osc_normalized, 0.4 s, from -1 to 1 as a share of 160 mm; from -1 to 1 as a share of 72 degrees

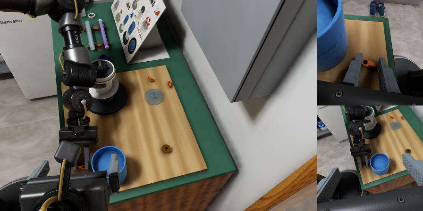R 453 -133 390, 2 76 -65, 100 0 3, 110. L 387 22 36, -4 -71 -70, -100 6 0, 27. Camera 541 -329 837, 12 57 -81, 99 -12 6

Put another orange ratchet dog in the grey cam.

[0.000, 0.000, 0.000, 0.000, 0.000, 0.000, -1.00, 0.053, 0.244, 0.356, 0.000, 0.000, 0.000, 0.99]
